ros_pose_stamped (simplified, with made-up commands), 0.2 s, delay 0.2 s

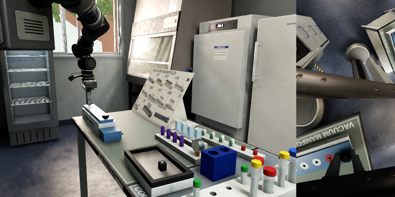R 590 -8 95, 0 0 -100, 78 62 0, 27. L 503 384 452, 0 0 -100, 0 -100 0, 110. Base. Camera -502 -669 362, 94 28 -20, 29 -96 0
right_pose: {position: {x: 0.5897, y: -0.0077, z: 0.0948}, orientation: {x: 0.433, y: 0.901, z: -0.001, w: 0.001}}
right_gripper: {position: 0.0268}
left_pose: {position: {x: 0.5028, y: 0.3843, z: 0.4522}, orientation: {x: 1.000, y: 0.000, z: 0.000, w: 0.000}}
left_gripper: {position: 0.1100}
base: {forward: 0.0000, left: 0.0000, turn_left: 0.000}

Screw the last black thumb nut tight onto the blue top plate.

right_pose: {position: {x: 0.5906, y: -0.0072, z: 0.0946}, orientation: {x: 0.813, y: 0.582, z: -0.002, w: 0.001}}
right_gripper: {position: 0.0168}
left_pose: {position: {x: 0.5030, y: 0.3844, z: 0.4520}, orientation: {x: 1.000, y: 0.000, z: 0.000, w: 0.000}}
